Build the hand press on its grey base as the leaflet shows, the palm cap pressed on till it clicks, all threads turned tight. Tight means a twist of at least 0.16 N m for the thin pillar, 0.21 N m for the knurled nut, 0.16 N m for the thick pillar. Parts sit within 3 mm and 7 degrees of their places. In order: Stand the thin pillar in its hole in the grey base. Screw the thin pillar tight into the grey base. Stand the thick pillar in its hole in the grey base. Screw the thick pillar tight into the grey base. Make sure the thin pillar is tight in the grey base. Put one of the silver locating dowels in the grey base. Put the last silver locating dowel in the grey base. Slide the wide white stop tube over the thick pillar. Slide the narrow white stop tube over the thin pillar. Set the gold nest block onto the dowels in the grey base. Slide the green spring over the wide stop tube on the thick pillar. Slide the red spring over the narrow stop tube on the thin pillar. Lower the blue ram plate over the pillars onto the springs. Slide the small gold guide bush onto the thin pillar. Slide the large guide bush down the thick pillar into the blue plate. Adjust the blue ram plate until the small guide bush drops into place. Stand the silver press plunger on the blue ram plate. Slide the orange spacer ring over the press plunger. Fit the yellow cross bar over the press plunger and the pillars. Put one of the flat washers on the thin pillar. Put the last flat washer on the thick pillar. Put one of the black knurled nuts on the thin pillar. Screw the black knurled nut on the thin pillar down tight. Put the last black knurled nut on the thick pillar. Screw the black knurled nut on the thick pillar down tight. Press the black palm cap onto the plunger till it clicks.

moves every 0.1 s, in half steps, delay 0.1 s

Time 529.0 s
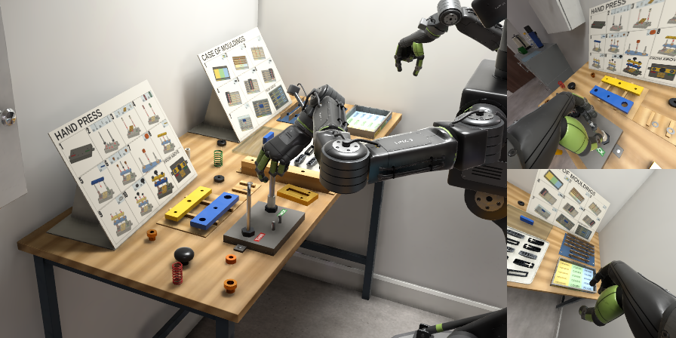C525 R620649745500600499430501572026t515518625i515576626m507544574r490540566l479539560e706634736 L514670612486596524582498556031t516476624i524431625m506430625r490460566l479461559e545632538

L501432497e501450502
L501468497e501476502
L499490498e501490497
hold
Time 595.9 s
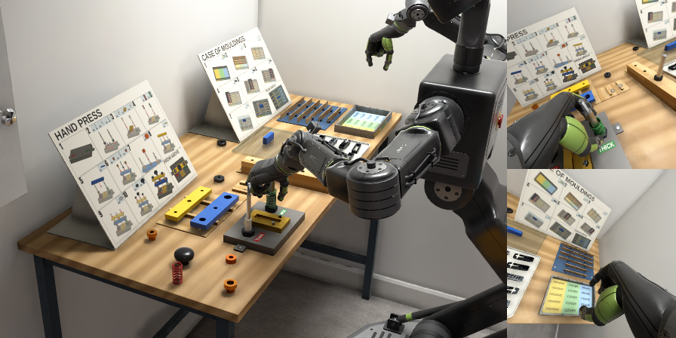C525 R599648757500600499430501571026t515518625i515575626m507544574r490540566l479539560e685634749 L514686611511595530590503457037t515479624i523427625m506428625r490460564l478460559e556634513

L500392500r500500502
L502390499502500499500r500500502
L503406501
L501436502
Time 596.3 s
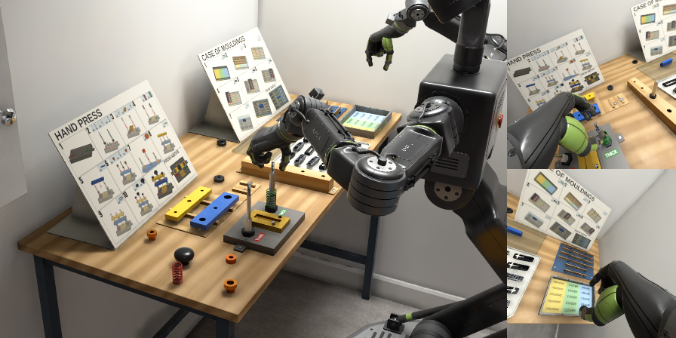C525 R599648757500600499430500571026t515518625i515575626m507544574r490540566l479539560e685634749 L514665611511595531590503457037t515479624i523427625m506428625r490460566l478460559e556632514

L500470500
hold
hold
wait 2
L482494477500498500500t500499500i500499500
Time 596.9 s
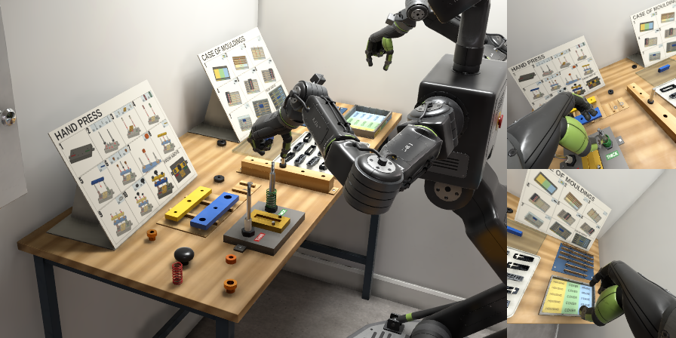C525 R599648757500600499430501571026t515518625i515575626m507544574r490540566l479539560e685634749 L514661611511595530590503457037t515479624i523427625m506428625r490460566l478460559e555632514

L465490450499496498500i500501500
L449492422501492497500
L440496407502492499500
L434498401500490500500
